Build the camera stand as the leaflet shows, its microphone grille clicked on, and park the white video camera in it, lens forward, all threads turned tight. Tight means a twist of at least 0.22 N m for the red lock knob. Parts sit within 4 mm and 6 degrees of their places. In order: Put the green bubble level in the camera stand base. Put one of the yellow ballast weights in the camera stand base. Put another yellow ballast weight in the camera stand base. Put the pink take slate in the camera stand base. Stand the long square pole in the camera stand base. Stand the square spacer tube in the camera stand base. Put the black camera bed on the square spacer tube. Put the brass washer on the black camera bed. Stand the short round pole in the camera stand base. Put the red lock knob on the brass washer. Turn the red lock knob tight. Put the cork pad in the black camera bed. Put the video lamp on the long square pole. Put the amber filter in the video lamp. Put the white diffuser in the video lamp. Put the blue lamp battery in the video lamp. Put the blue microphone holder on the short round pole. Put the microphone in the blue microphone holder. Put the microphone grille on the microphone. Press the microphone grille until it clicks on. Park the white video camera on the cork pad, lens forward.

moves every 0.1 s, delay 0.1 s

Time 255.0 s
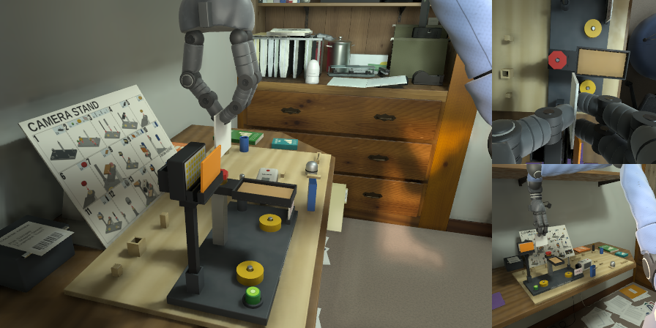C523 R487531390505600500596495473000t500490676i515510677m485510678e573438462

R492499468e473512486
R493498468e474512484
R495499473e478511486
R496499480e482510490
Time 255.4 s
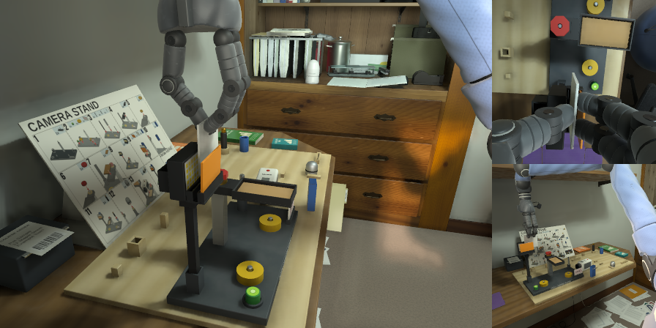C523 R483531376505600500596495473000t500490676i515510677m485510678e563441454

R497498486e485508493
R499498490e488507495
R501499494
hold
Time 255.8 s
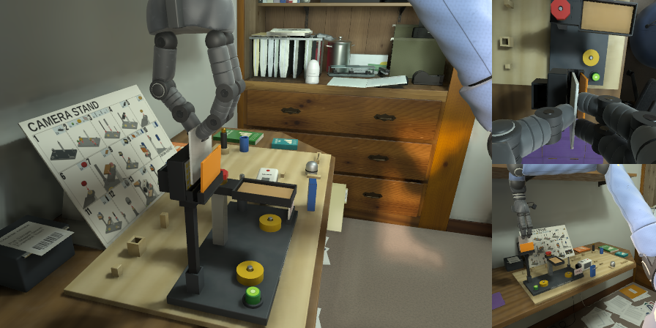C523 R481531370505600499596495473000t500490676i515510677m485510678e557444450

hold
R499499499500499500500
R498501499e493504496
R499502499501499500500e492505498
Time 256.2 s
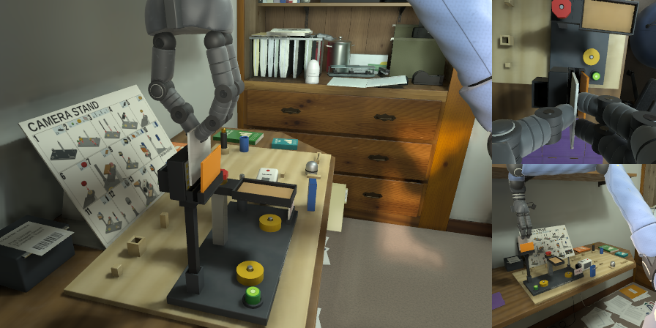C523 R481531370505600499596495474000t500490676i515510677m485510678e557444449

R501502500e494504500
R502502500
R502502500
R501503500e498502500
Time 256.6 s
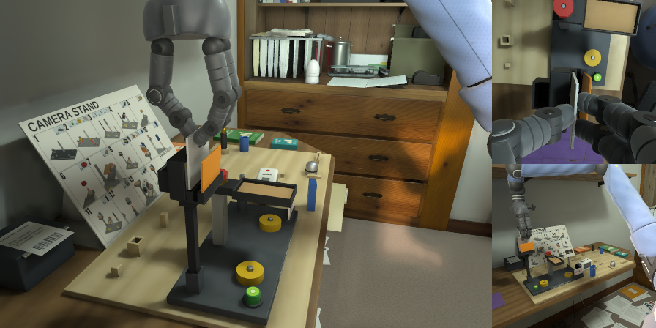C523 R480533370505600500597495475000t500490676i515510677m485510678e555445449

R501504500e500500499
R502504500e500500499
R502503500e499501500
Re498502500
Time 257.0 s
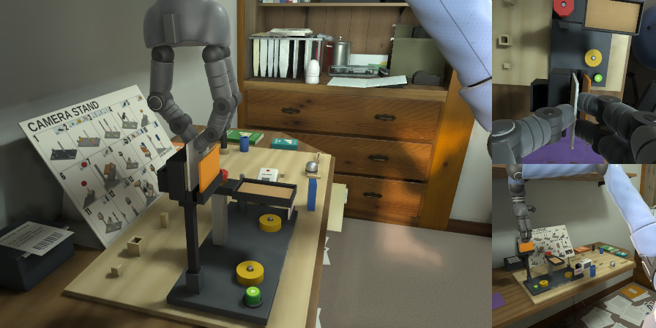C523 R480535370505600500597495475000t500490676i515510677m485510678e556445449

hold
R502499499
hold
hold
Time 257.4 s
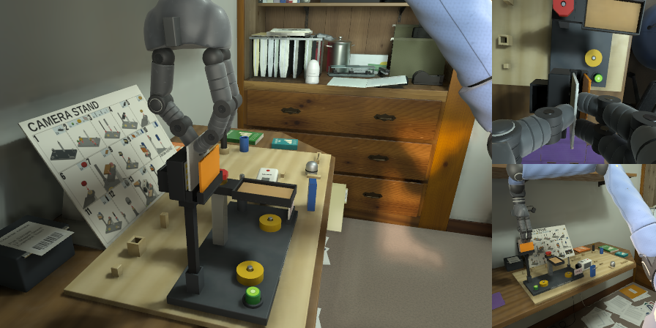C523 R480536370505600500597495475000t500490676i515510677m485510678e556445449

hold
hold
hold
hold
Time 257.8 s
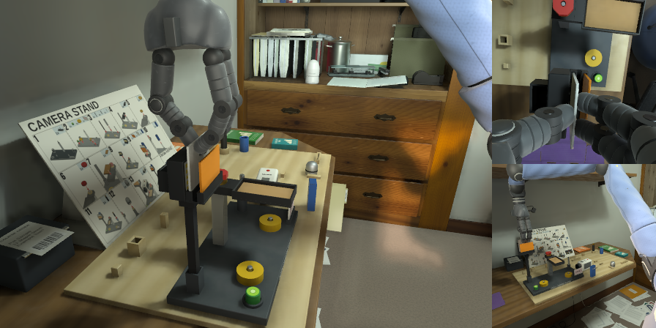C523 R480536370505600500597495475000t500490676i515510677m485510678e556445449

hold
hold
hold
hold
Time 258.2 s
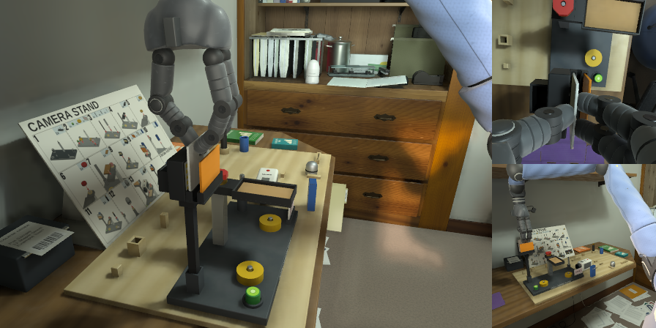C523 R480536370505600500597495475000t500490676i515510677m485510678e556445449

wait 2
Rt500509496i500493497m500492497
Rt500502499i500498499m500498499
Rt500499500i500501500m500501500
Rt500498500i500502500m500503500
R501497500t500497500i500503500m500503500
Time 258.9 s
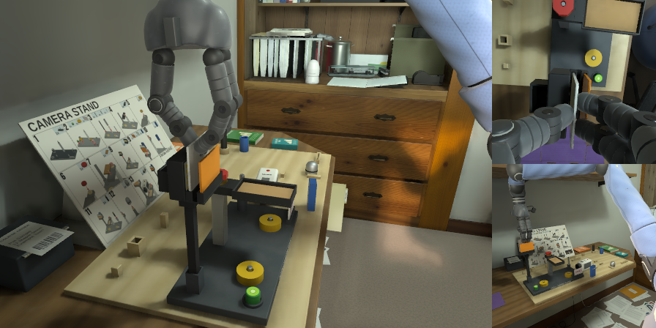C523 R480536370505600500597495475000t500488676i515511678m485511678e556445449

R501496500t500495500i500505500m500506500
R502494499t500486500i500514500m500513500
R502491499t500480500i500521500m500520500e496503499
R502489500t500483500i500516500e495504500
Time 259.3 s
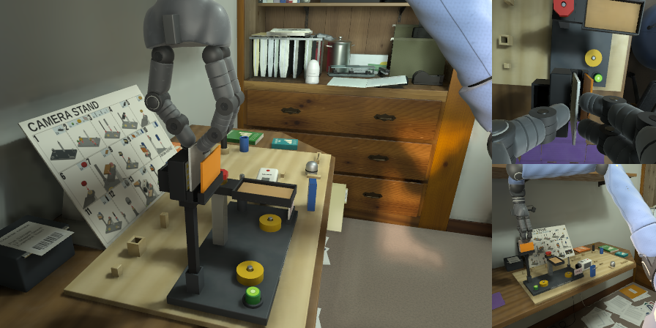C523 R480535370505600500597495475013t500482677i515517678m485517678e556444449

R502489502500501500500e496502500
R507489507501504500500i500503500e501500503
R513491516502508500500e506498507
R520497528504512499500e518491513
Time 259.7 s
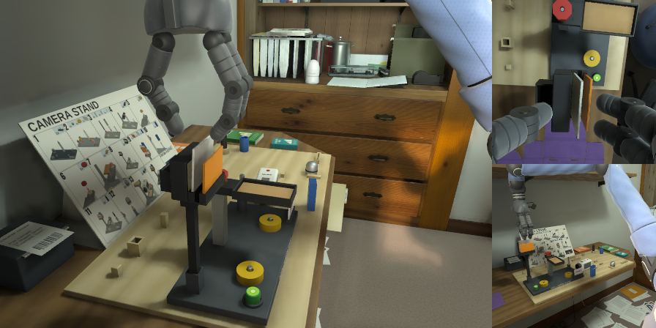C523 R481531371505600500596496472045t500465677i515533678m485533678e556444450

R525502538504516499500e527486517
R528507541504518498500e528489522
R528512541504518498500e521497527
R527516540504517498500e521498527
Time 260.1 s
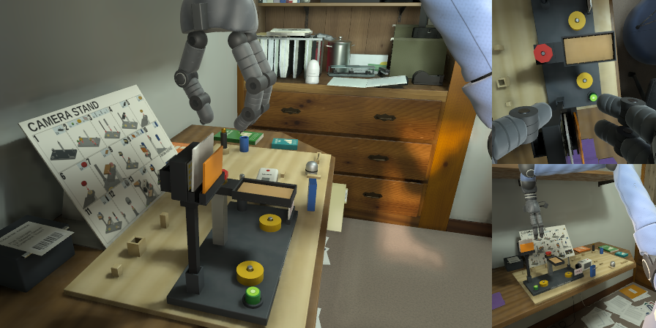C523 R491532386507600504587496451046t500465677i515533678m485534678e567440459

R526518539503517498500e517503530
R528518537503518498500e513509535
R528520537502518498500e517507531
R528522536502517498500e517508531
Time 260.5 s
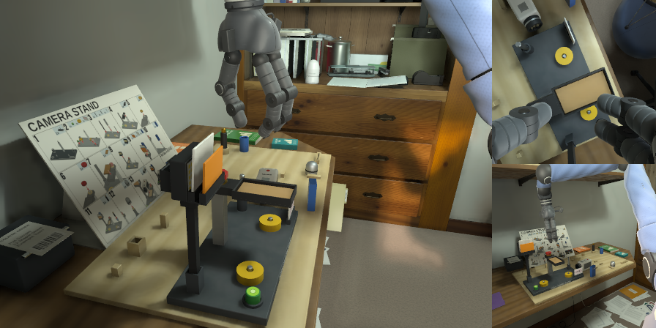C523 R502540404511599506571497429046t500465677i515533678m485534678e576441474

R529523535502517498500
R527524534502518498500e513515534
R527526534502519498500e518510528
R528526532502519498500e516516533
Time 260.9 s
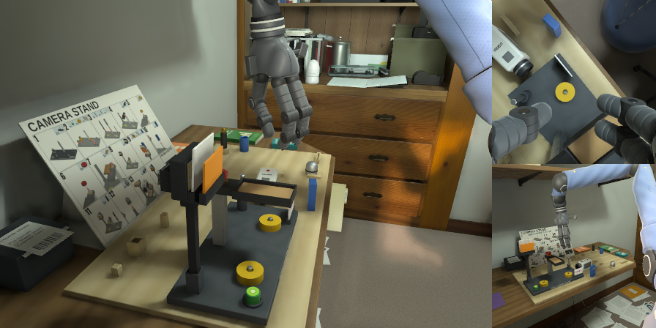C523 R514551420515599505549497413046t500465677i515533678m485534678e584447490

R528527532502518498500e516517531
R527530532501519497500e520514527
R527531530501519497500e518519531
R526532529501519498500e513529537
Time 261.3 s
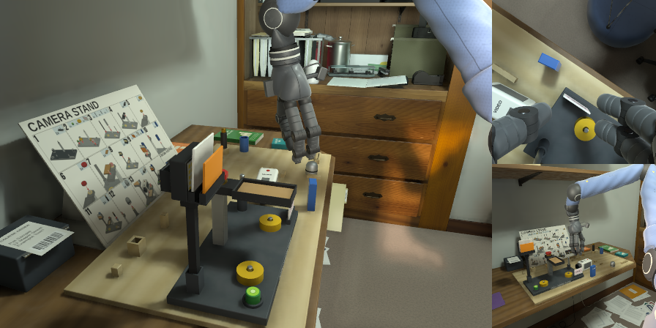C523 R526565435519598501521497402046t500465677i515533678m485534678e593453504

R524533527501519498500e512532537
R519528522501516498500e511527529
R514521515501512499500e508520520
R508510507501507499500
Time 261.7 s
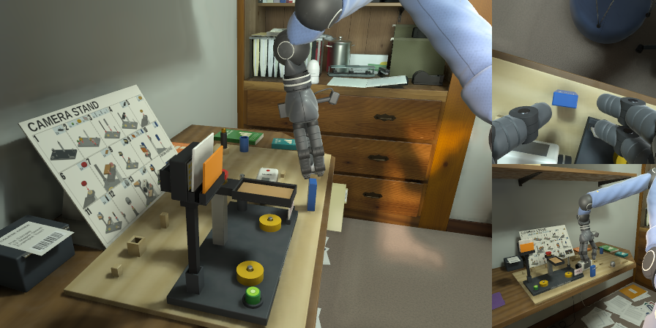C523 R535579446522598496493497400046t500465677i515533678m485534678e599466519

R503501502501502500500
hold
R501499499
R501500499
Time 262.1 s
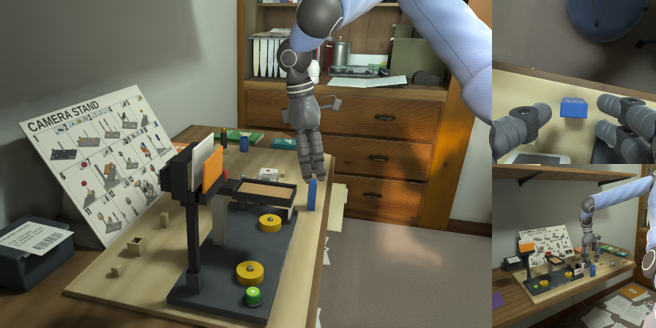C523 R537582448522597496487498401046t500465677i515533678m485534678e600468522

R501507500
R501514501499501500500
R502515500
R502511500
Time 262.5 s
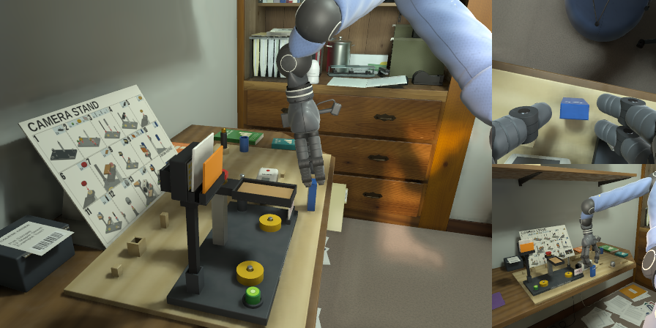C523 R537585449522597495487498401046t500465677i515533678m485534678e599470523

R501506499
R501504499
hold
hold
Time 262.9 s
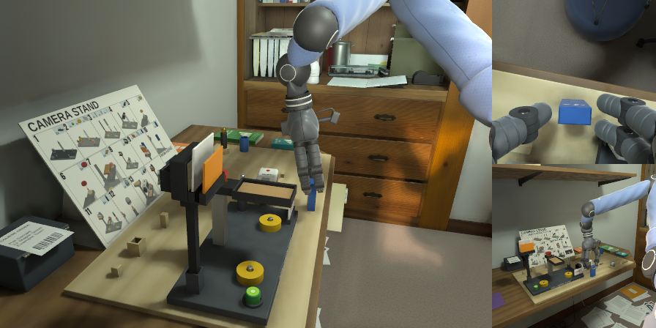C523 R537590448522597495487498401046t500465677i515533678m485534678e597473524

hold
Rt500505500i500496500m500495500
R501499500
Rt500505500i500496500m500495500
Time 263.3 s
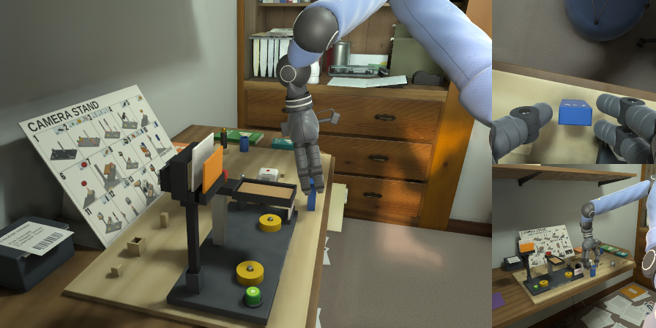C523 R537590449522597495487498401042t500467677i515532678m485531678e597473524

Rt500505500i500496500m500495500
Rt500505500i500496500m500495500
Rt500505500i500496500m500495500
Rt500505500i500496500m500495500
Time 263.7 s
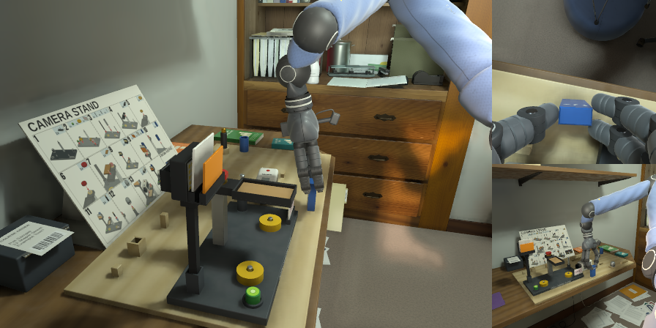C523 R537590449522597495487498401031t500473677i515527678m485526678e597473524

Rt500499500i500496500m500500499
Rt500509497i500494499m500493498
Rt500518493i500488496m500486495
R501496500t500522491i500486495m500484495
R501493500t500517494i500488496m500487496
